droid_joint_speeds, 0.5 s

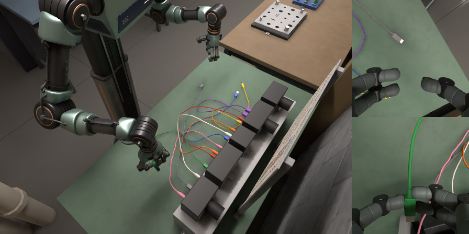R joints -11 34 114 34 -96 -50, 372 -362 156, 4 1 -100, 46 89 3, 7, tips 0 -14 129, 12 8 129, -12 12 130. L joints -14 15 125 15 -110 -41, 332 280 172, 0 0 -100, -64 77 0, 26, tips 0 22 130, 12 -21 130, -12 -21 130. Torso joints 882. Base. Camera 612 -620 954, -28 50 -82, 89 46 -2

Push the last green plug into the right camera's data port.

[0.72, -0.42, -0.68, -0.40, -0.16, -0.98, 1.00, 0.000, 0.000, 0.000, 0.000, 0.000, 0.000, 0.000, 0.000, 0.000, -0.01, 0.00, 0.01, 0.00, 0.00, 0.00, 0.79, 0.000, 0.000, 0.000, 0.000, 0.000, 0.000, 0.000, 0.000, 0.000, 0.000, 0.000, 0.000, 0.000]
